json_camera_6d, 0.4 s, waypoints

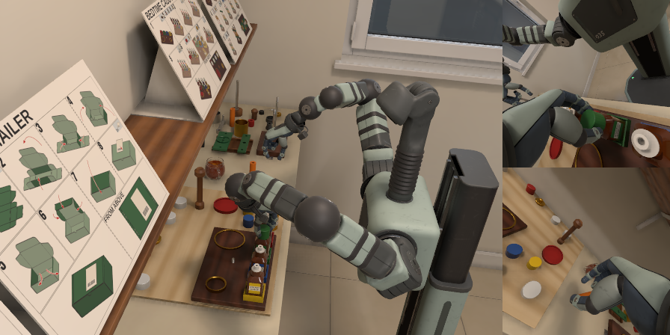R 70 -37 1647, -6 86 50, -96 -18 20, 15, tips 13 20 104, 13 58 105, 5 37 62, -8 34 55. L 34 170 1411, -6 86 51, -67 35 -66, 27, tips 13 -19 104, 19 -58 105, 6 -59 105, -8 -36 47. Base. Camera 977, 6 -86 -51
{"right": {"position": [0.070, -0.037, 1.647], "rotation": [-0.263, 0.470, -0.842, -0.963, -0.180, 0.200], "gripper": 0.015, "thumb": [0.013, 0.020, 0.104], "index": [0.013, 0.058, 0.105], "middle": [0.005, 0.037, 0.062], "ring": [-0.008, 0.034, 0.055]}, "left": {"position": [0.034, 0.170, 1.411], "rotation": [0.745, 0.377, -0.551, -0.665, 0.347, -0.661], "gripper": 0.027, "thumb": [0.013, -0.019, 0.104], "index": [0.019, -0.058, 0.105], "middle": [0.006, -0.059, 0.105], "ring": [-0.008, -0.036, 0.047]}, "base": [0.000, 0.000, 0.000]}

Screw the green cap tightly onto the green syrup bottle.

{"right": {"position": [0.071, -0.037, 1.647], "rotation": [-0.263, 0.469, -0.843, -0.963, -0.180, 0.200], "gripper": 0.015, "thumb": [0.012, 0.020, 0.104], "index": [0.012, 0.058, 0.105], "middle": [0.005, 0.037, 0.062], "ring": [-0.008, 0.034, 0.055]}, "left": {"position": [0.035, 0.171, 1.411], "rotation": [0.479, 0.469, -0.741, -0.876, 0.202, -0.439], "gripper": 0.028, "thumb": [0.013, -0.018, 0.104], "index": [0.020, -0.059, 0.105], "middle": [0.005, -0.060, 0.105], "ring": [-0.008, -0.035, 0.047]}, "base": [0.000, 0.000, 0.000]}
